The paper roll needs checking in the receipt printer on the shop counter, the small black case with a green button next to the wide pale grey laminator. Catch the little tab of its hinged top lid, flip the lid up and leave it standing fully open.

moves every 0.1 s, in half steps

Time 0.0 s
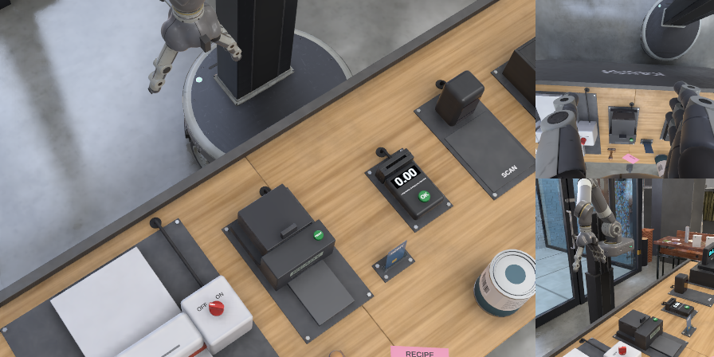C564 R476863494500600500581500559152t500408676i530590678m500590678r470590678e495758584

hold
Ri500503499r500503499
Ri500513494r500513494
Ri500520490r500520490
Ri500528482r500528482
Ri500522485r500522485
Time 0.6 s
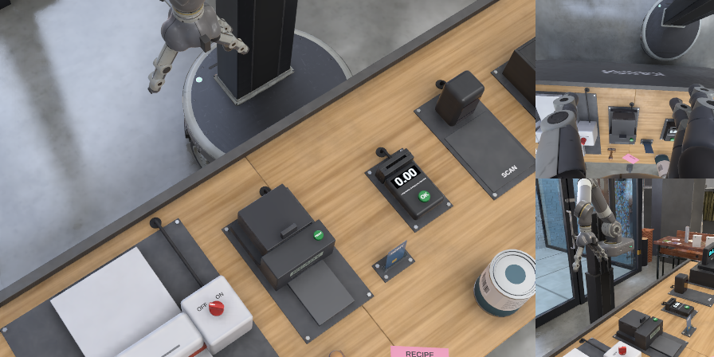C564 R476863494500600500581500559152t500407676i530614666m500590678r470614666e495758584

Ri500515489r500515489
Ri500507494r500507494
hold
Rt500501500i500501499m500499500r500501499
R506502492t500505500m500495500
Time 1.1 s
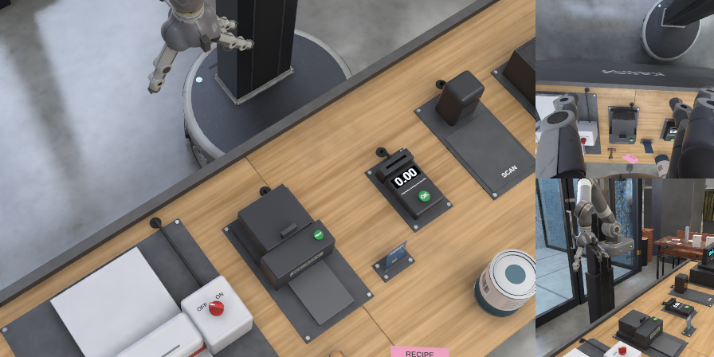C564 R476863494500600500581500559152t500408676i530621660m500589678r470621660e495758584

R515504481t500506500
R528508465t500510500m500492500
R539514448t500507502i500501499m500489503r500501499
R551518434t500501500i500502498m500498500r500502498
R557520426t500507499m500493499
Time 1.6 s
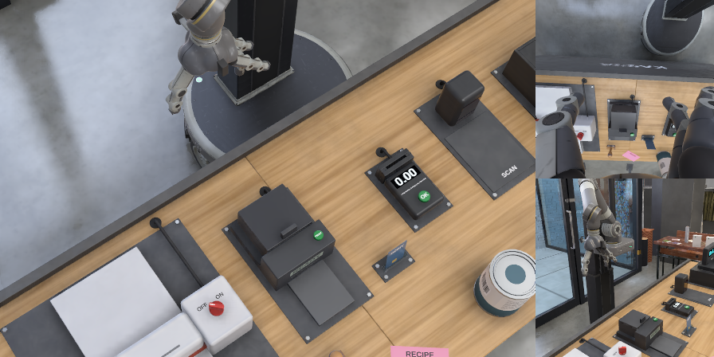C564 R486867481500600500581500559139t500417677i530622660m500579680r470622660e494763575

R559524423t500508499m500493498
R560526421t500509499m500491499
R559528423t500508499m500490499
R559530423t500507500m500489500e507546431
R558532424t500506500m500488500
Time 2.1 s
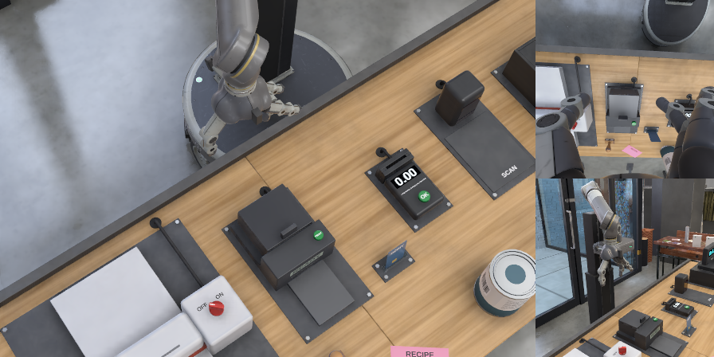C564 R502874459500600501581499559112t500429676i530622660m500564678r470622660e495774554

R556534424t500507500m500488500
R555538425t500508500m500488500
R557540426t500509500m500488500
R556544428t500509500m500488500
R554548429t500509500m500490500
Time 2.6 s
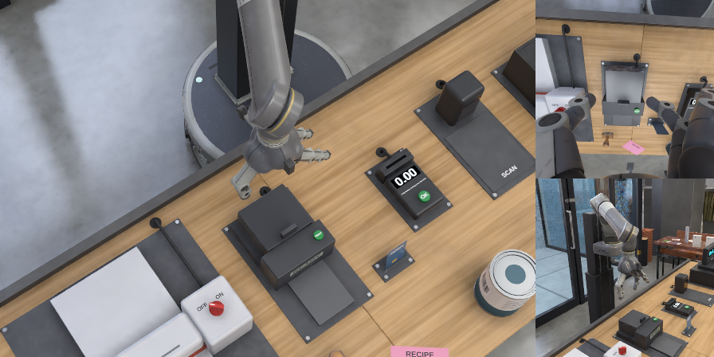C564 R518886438500600501581499558084t500439676i530622660m500546678r470622660e504791535

R548554435t500509500m500495500
R542558443t500509500m500496500
R532556456t500509500
R521550468t500511500
R512538482t500504499i500502498m500492499r500502498
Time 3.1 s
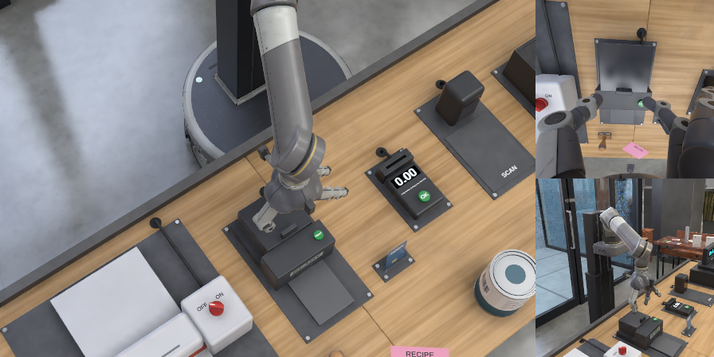C564 R527901426500600501581500559066t500452676i530622660m500541678r470622660e515810522

R505528491t500512498i500499500m500479495r500499500
R499518497t500501500i500503497m500499500r500503497
R498508499t500503500i500505496m500507501r500505496
R500502500i500503497r500503497
Ri500505496r500505496
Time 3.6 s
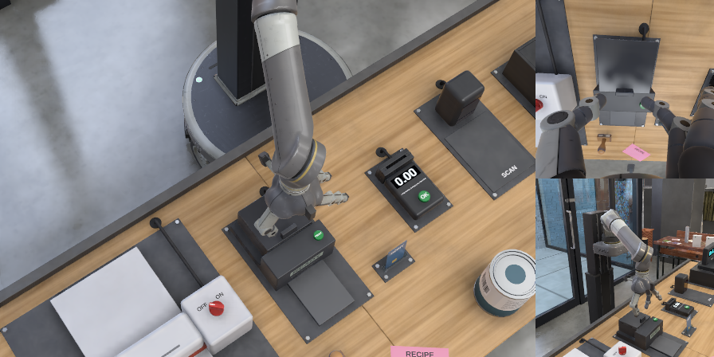C564 R528904425500600500581500559060t500456676i530622660m500539678r470622660e516812520

hold
hold
R501516498m500499500e495514497
R504532497t500503500i500498501m500495500r500499501
R504540497i500500499m500497500r500500499
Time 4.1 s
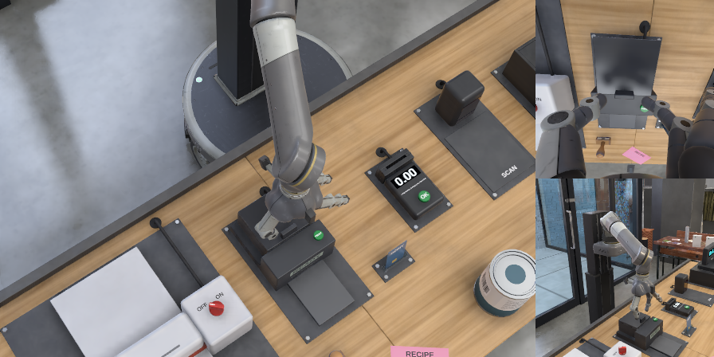C564 R528909425500600500581500559058t500457676i530623658m500538678r470624658e515815520

R504536497i500500499m500497500r500499500
R502530501t500507499i500497503m500491498r500497503
R500522500t500505500i500502499m500495500r500502499
R500514500t500505500m500496500
R500508500t500504500i500502498m500499501
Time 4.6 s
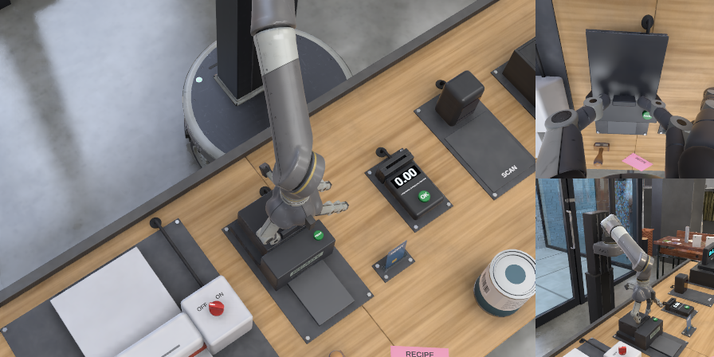C564 R529915424500600500581500559045t500464675i530625657m500532677r470625657e515819519

Rt500502500i500499501m500497500r500499500
Rt500506499i500494505m500491498r500496503
Rt500504500i500501500m500496500r500500499
Rm500501501
Rt500500501m500499500
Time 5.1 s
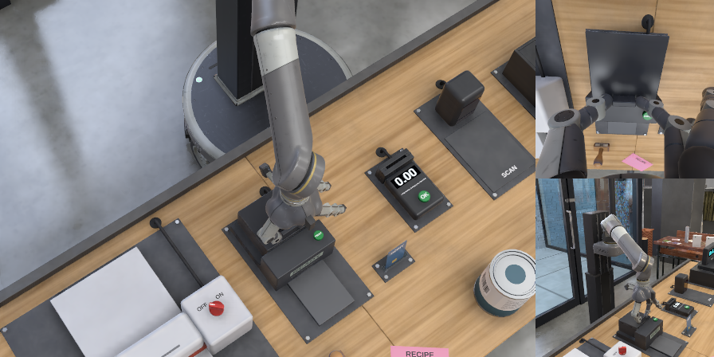C564 R529915424500600500581500559038t500467676i530624658m500529678r470618662e515819519

Rt500504499i500497502m500491498r500504496
Rt500508498i500493506m500484495r500499500
Rt500510497i500492506m500483495r500496503
Rt500512497i500492506m500483495r500495504
R497494501i500492506r500496503
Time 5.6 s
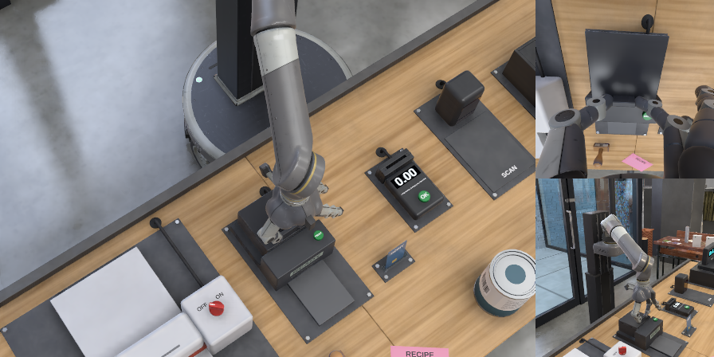C564 R529915424500600500581500559035t500469675i530615664m500527677r470611668e515819519

R496488503t500511497i500492505
R496476507i500492505r500498501
R493468510i500492505r500498501
R490458515i500492505r500498501
R484454521i500492504r500496502
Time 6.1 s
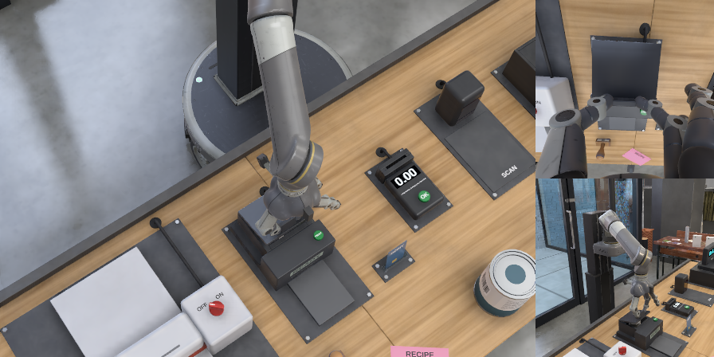C564 R527908427500600500581500559035t500469675i530603672m500527677r470608670e513813521

R480450530i500491504r500495503
R475452534i500493504r500495503
R470458539r500495503
R469464542e465454536
R466470547
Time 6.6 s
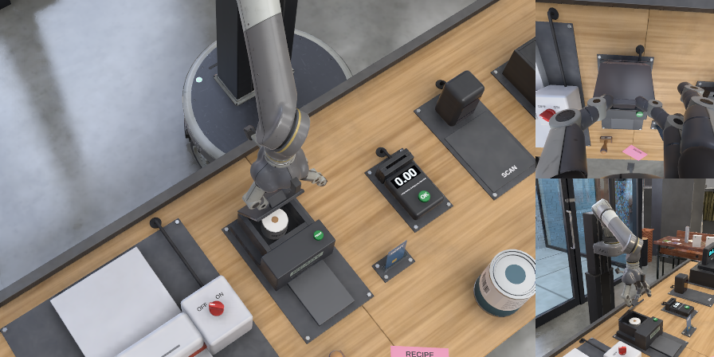C564 R519896437500600499581500559035t500469675i530595676m500527678r470601674e505798530

R465478549
R466486547
R468494544
R470498540
R474502536
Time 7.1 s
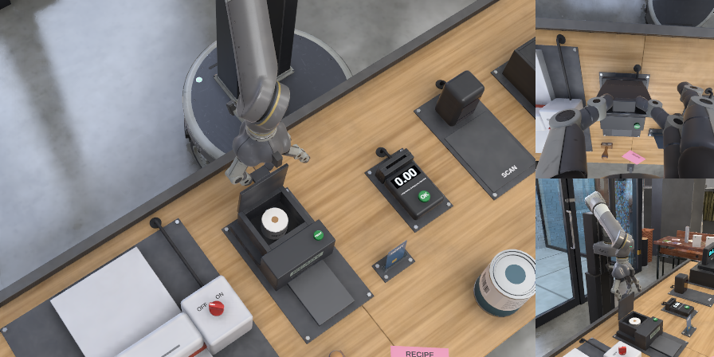C564 R511894449500600499581500559035t500469675i530595677m500527678r470600674e498788540

R478504529
R482506525
R486504518
R492502511
R494502508
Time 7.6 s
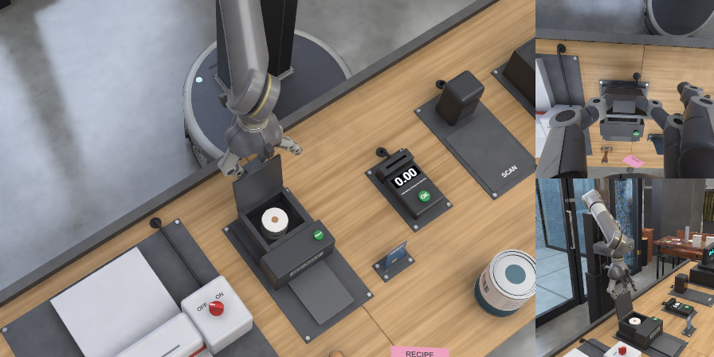C564 R507896454500600500581500559035t500469675i530595677m500527678r470600674e495786543

R494502508
R494502508
R494502508
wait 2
R494502506t500505499m500491498
Rt500500499m500499500
R495500504t500498500m500501500
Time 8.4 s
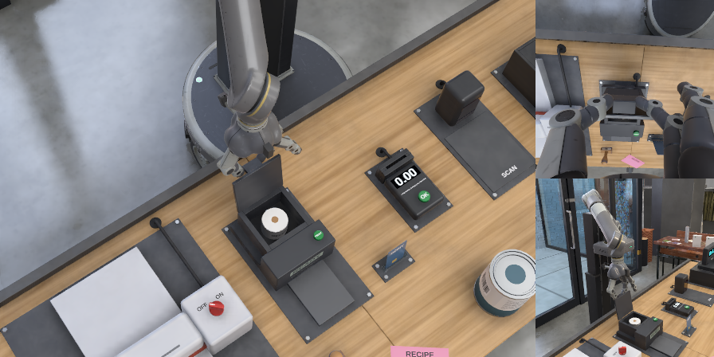C564 R507896454500600500581500559036t500469675i530595677m500528678r470600674e494785544

Rt500497500m500502500
R498494504t500496500m500503499
R496484507t500492500i500508496m500508499r500507496
R494462511i500517491m500511500r500514491e495484518
R493442512t500494500i500521487m500508500r500518488
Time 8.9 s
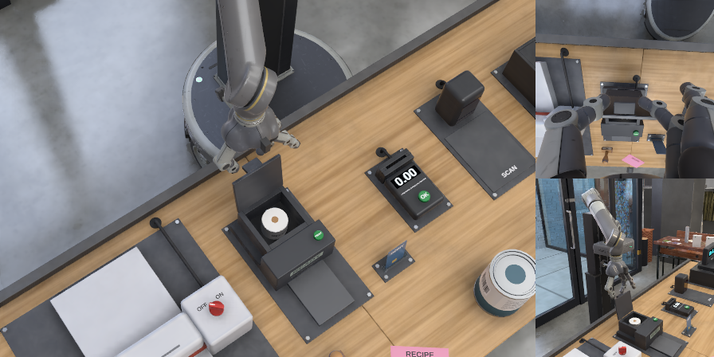C564 R505892456500600500581500559051t500462675i530602673m500536678r470606671e494783546

R492428511i500519487r500516488
R496422507i500513489
R497432505i500509493r500506495
R498450504t500499501
R498472499i500503497r500505496
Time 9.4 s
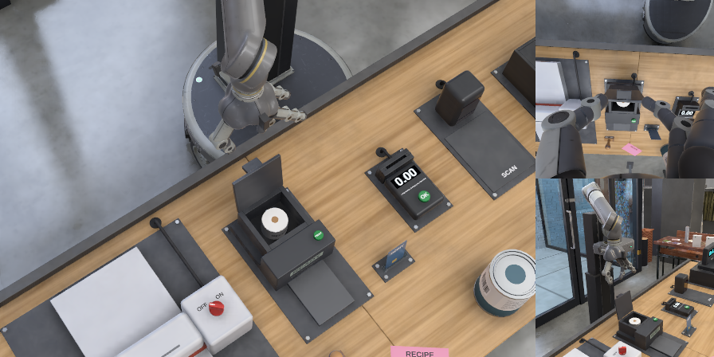C564 R504873458500600500581500559058t500459675i530623658m500540678r470621660e496775553

R499486497i500501499m500499500r500503497
hold
hold
Rr500501499
hold
